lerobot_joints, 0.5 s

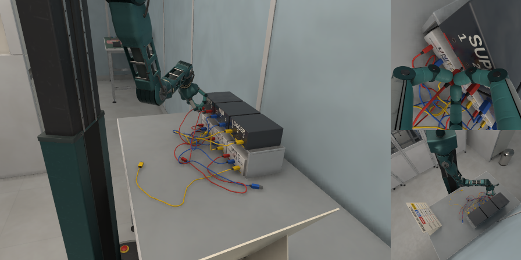R joints -72 14 89 13 -69 96, 278 461 140, 56 24 -79, 71 -63 31, 7, tips 0 -15 136, 4 3 135, -14 8 136. Torso joints 827. Base. Camera 328 -772 596, -6 90 -42, 100 8 3
{"j1.pos": -71.9, "j2.pos": 14.0, "j3.pos": 89.1, "j4.pos": 12.6, "j5.pos": -69.0, "j6.pos": 95.8, "grip.pos": 5, "thumb_x.pos": 0.0, "thumb_y.pos": -14.5, "thumb_z.pos": 136.1, "index_x.pos": 4.4, "index_y.pos": 2.5, "index_z.pos": 135.2, "middle_x.pos": -13.7, "middle_y.pos": 7.9, "middle_z.pos": 135.6, "t1.pos": 827.4, "forward.pos": 0.0, "left.pos": 0.0, "turn_left.pos": 0.0}

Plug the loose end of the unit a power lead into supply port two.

{"j1.pos": -72.1, "j2.pos": 14.5, "j3.pos": 87.5, "j4.pos": 10.1, "j5.pos": -65.8, "j6.pos": 96.7, "grip.pos": 0, "thumb_x.pos": 0.0, "thumb_y.pos": -4.6, "thumb_z.pos": 128.2, "index_x.pos": 4.6, "index_y.pos": 3.1, "index_z.pos": 135.5, "middle_x.pos": -3.7, "middle_y.pos": -3.1, "middle_z.pos": 125.6, "t1.pos": 827.4, "forward.pos": 0.1, "left.pos": 0.0, "turn_left.pos": 0.0}
